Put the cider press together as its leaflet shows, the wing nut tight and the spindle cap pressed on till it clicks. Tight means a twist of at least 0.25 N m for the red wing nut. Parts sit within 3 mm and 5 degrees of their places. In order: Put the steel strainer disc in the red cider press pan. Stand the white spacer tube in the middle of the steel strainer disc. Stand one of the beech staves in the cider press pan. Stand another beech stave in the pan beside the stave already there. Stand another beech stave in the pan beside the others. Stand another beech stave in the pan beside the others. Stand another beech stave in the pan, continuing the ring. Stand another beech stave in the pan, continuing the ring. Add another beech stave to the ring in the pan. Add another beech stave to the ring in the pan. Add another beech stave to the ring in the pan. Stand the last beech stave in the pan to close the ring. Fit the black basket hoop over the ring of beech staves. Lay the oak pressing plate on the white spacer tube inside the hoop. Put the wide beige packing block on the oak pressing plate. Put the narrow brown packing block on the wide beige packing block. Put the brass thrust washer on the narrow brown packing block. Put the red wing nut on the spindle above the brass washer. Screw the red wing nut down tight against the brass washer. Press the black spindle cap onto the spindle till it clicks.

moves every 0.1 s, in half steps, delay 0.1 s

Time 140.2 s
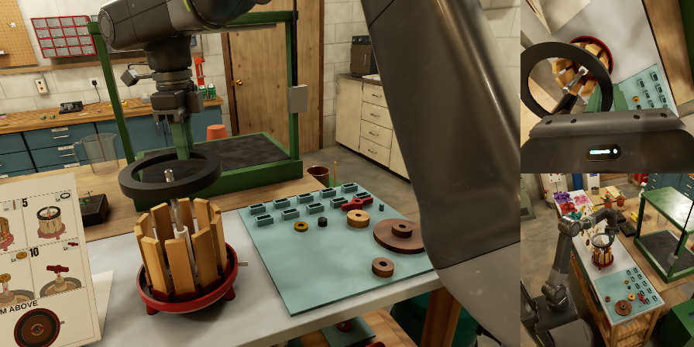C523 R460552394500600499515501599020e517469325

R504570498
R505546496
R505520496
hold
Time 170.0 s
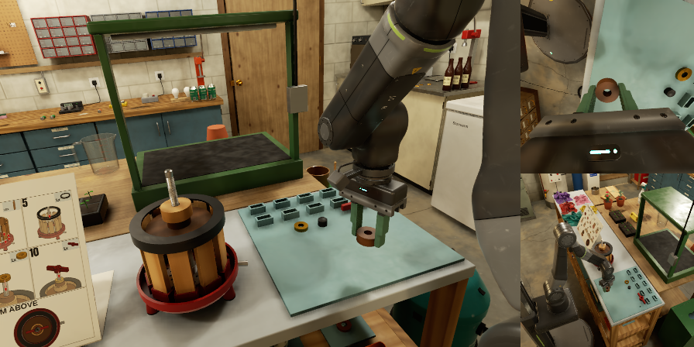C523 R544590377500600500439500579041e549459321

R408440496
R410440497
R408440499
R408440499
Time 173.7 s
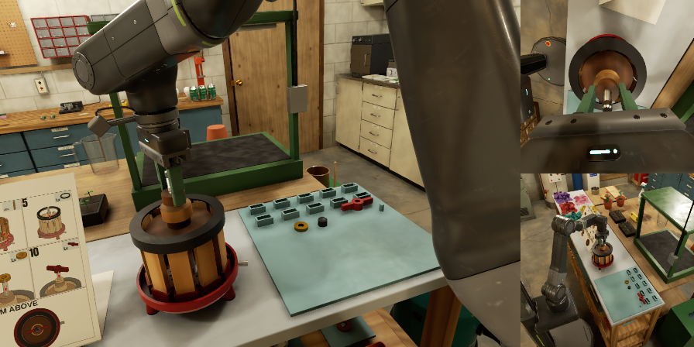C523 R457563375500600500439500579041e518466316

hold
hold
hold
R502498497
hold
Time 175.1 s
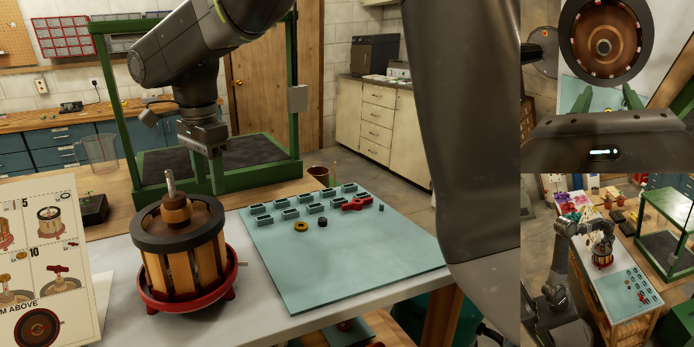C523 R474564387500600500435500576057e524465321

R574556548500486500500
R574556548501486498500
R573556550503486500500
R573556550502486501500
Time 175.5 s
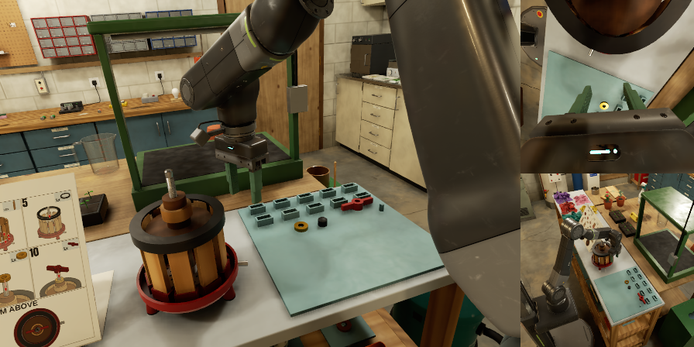C523 R489577398500600499428500569059e526468330

R574556548500488500500
R572556547501488498500
R571556548503486500500
R566550545502486501500
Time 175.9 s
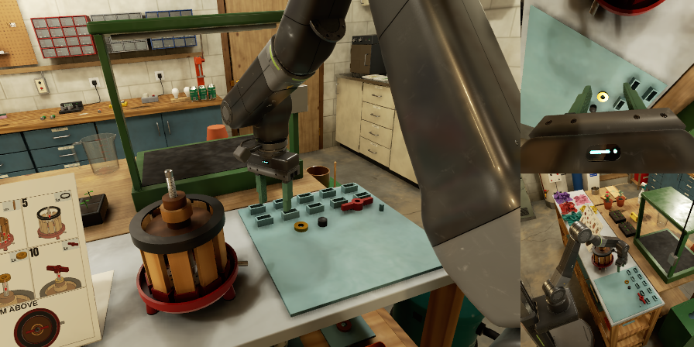C523 R505590410500600499421500561059e528473341

R558544539500490500500
R546534529501492498500
R530524520501494498500
R514510508
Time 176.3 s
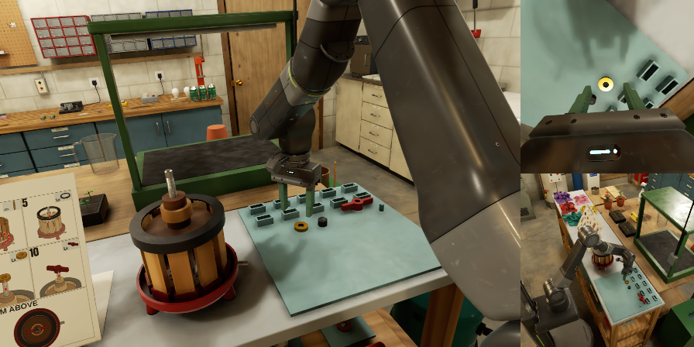C523 R517600418500600499416500554059e531478351

hold
R501498498
hold
hold
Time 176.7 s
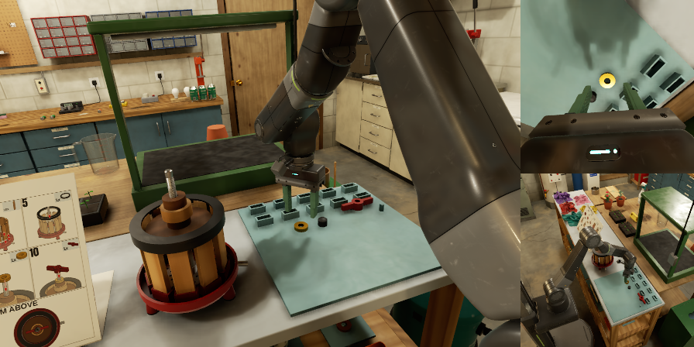C523 R519601420500600500415500553059e531479353

hold
R500498497
hold
R500498497
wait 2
R501524498
R502548497
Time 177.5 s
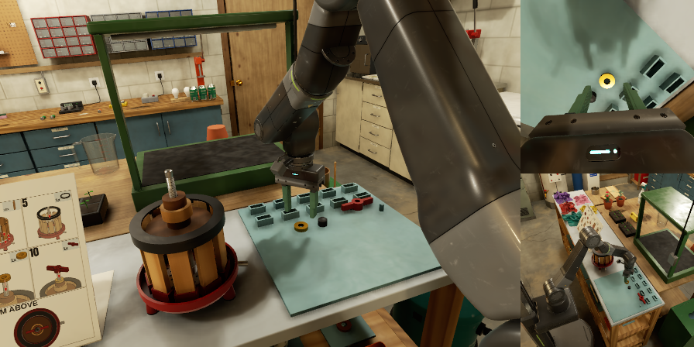C523 R519601420500600500415500553059e531479353

R501552498
R501538498
R501520498
hold
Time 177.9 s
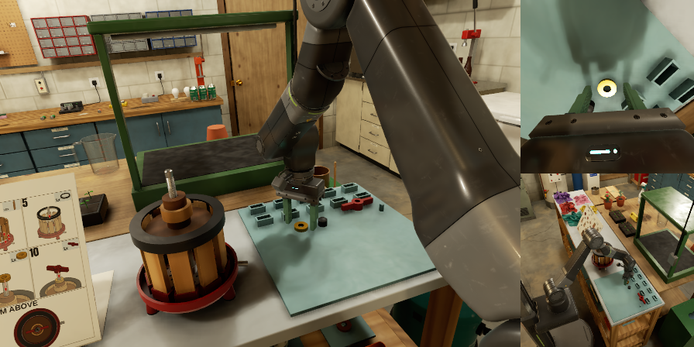C523 R519611420500600500415500553059e529484357

hold
R501498498500500500460
R501498498500500500460
R501498498502500501460
R501498498502500501460
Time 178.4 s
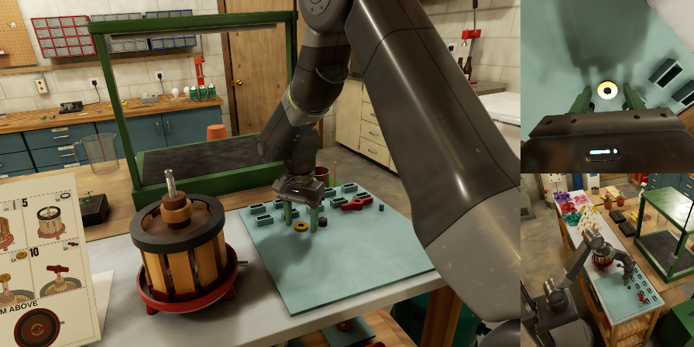C523 R519612419500600500415500553057e529485358

R501498498500500500465
hold
R501494498
R501472498
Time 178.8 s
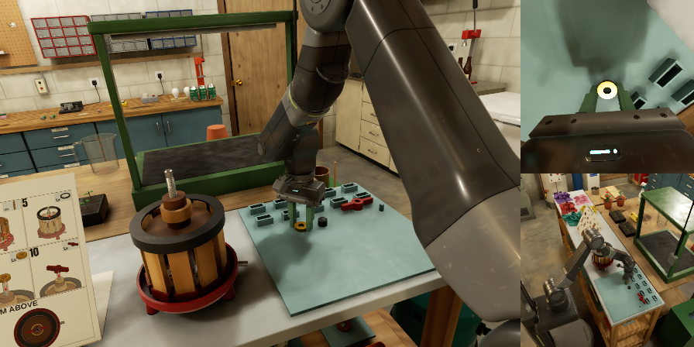C523 R519612419500600500415500553035e529485358

R498446496
R487422488
R473410480
R457414468
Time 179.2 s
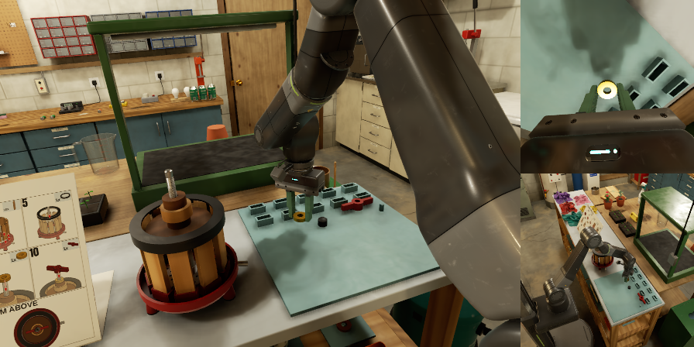C523 R518602419500600500416500553035e531479352

R444424458
R438428453
R436430452
R438430453
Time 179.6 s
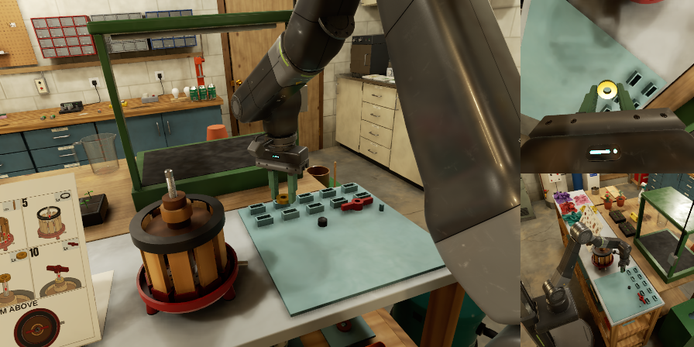C523 R506584410500600500416500554035e530471339

R438430453
R438428453
R439430452
R440430453
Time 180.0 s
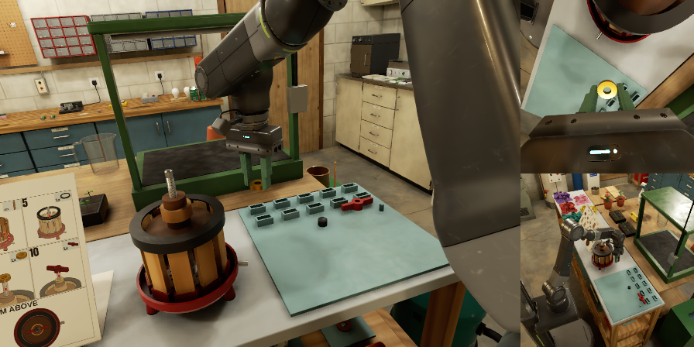C523 R492569400500600500416500554035e529465328

R439430454
R438430453
R437432450
R434438448
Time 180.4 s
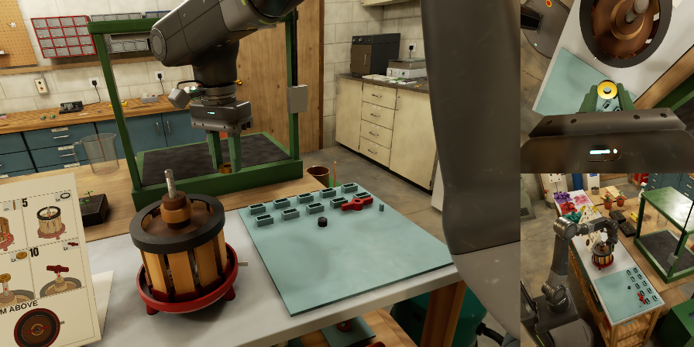C523 R479554391500600500416500554035e528463319

R431444448
R433464450
R440486453
R458504466
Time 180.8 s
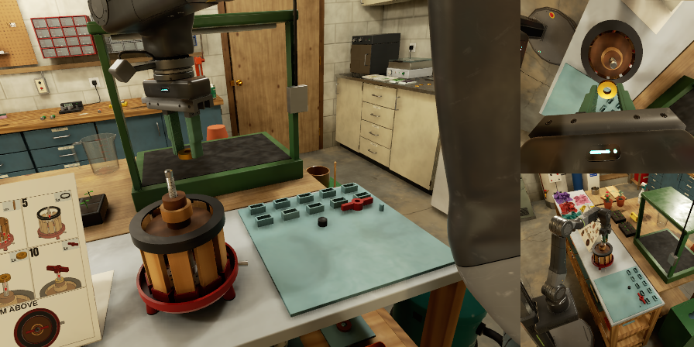C523 R464543380500600500415500553035e525462314

R477514480
R492512491
hold
hold
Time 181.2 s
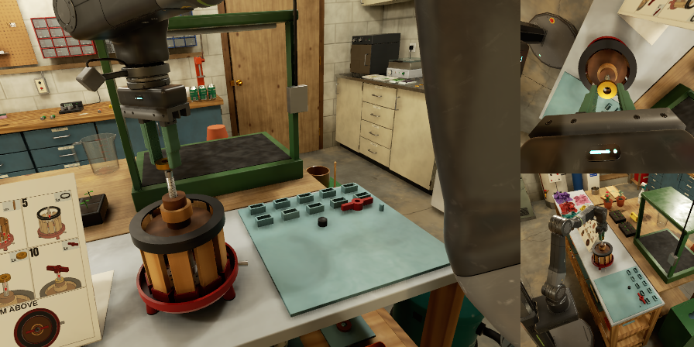C523 R457545375500600500415500553035e522463313

hold
hold
hold
R506498499
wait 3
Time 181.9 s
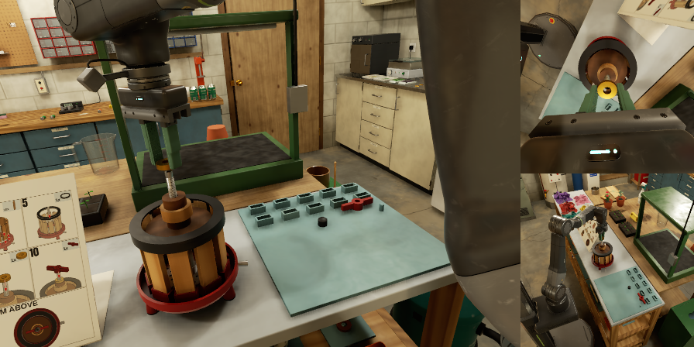C523 R457545375500600500415500553035e522463313

R503500500
R503504500
R503508500
R503510500
R503510500
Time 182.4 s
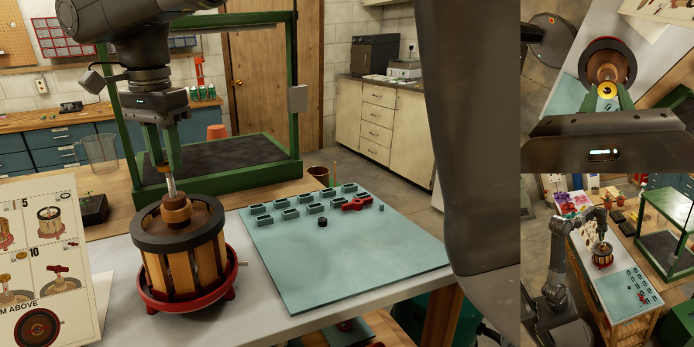C523 R457546375500600500415500553035e522463313

R503508500
R503504500
hold
hold
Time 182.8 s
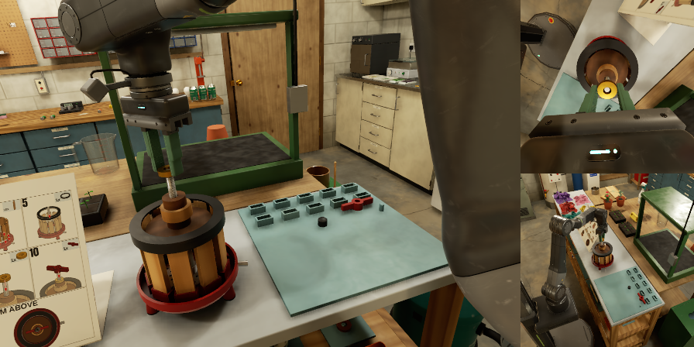C523 R457548375500600500415500553035e521463314

R504526498
R504550498
R503552500
R503540500500500500515
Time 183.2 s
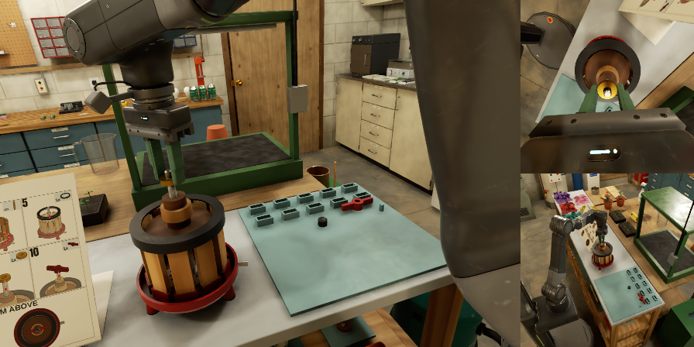C523 R457554375500600500415500553035e520464314

R503522500
hold
hold
hold
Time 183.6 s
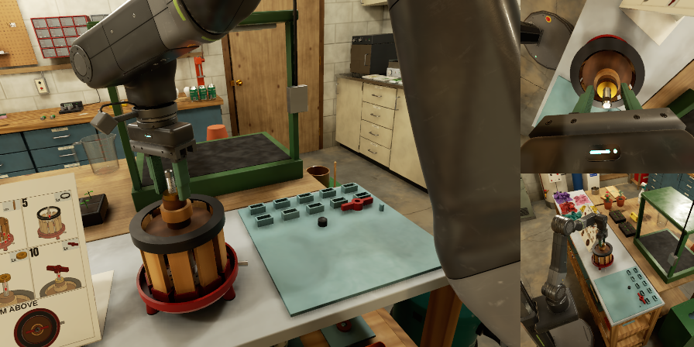C523 R457560375500600500415500553050e518465316

hold
R519486522
R536478545
R560484563500504500500
R576498569500508500494
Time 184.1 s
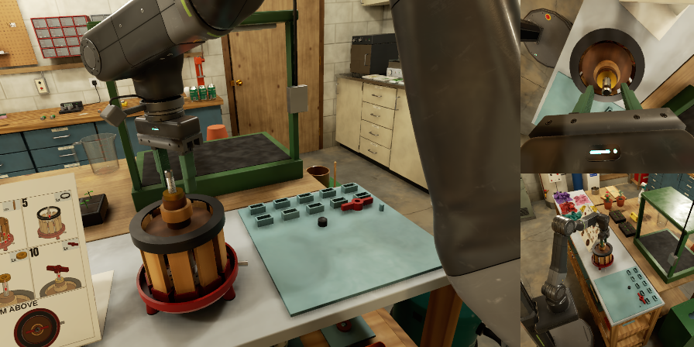C523 R460558380500600500416500554050e520465317

R588518563500510500500
R592536554500512500500
R593542550502514501500
R593542550503514500500
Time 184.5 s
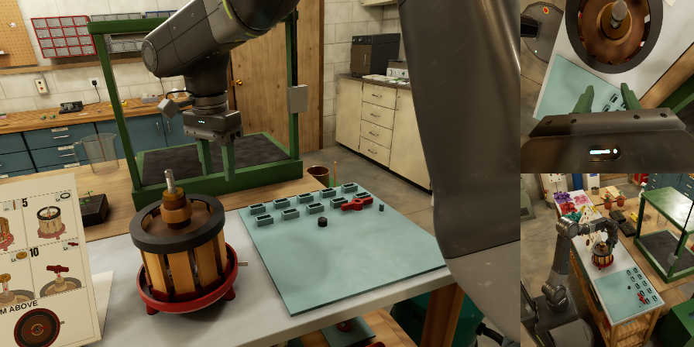C523 R478561394500600499420500560044e525465324

R593540550501514498500
R593542550500514500500
R593542550500514500500
R593542550501512498500
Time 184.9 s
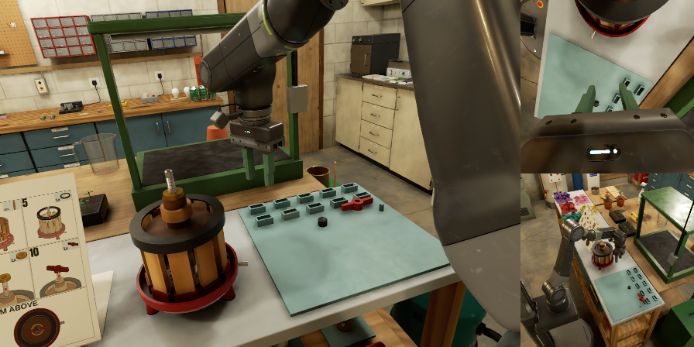C523 R498571405499600500427500568044e530466331

R593542550501512498500
R593542550501514498500
R593542550501514498500
R591542548502514501500
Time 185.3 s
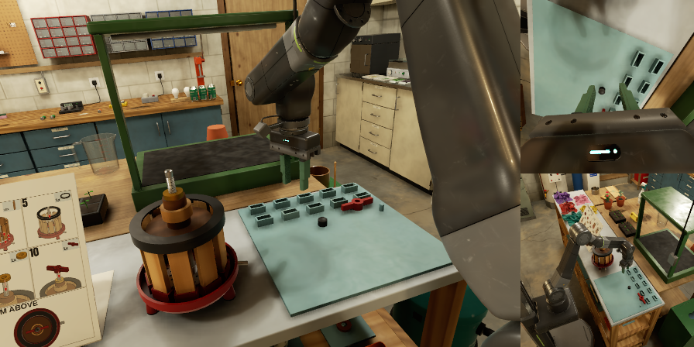C523 R518580416500600500434500575044e536470341

R591542548502514501500
R593540550501514498500
R590540550501514498500
R588542549500514500500
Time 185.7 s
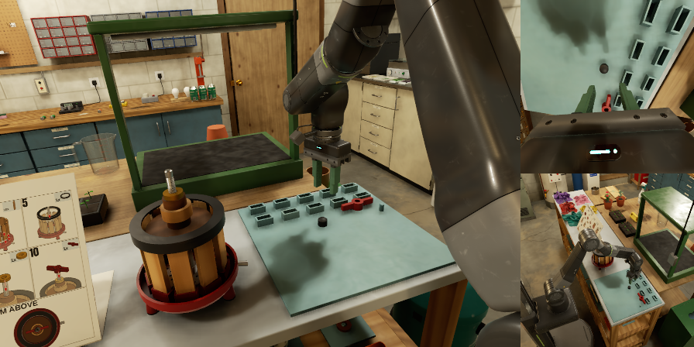C523 R538590428500600500442500581044e542476353

R582538544500512500500
R571532538501510498500
R557524530501508498500
R543520522501506498500
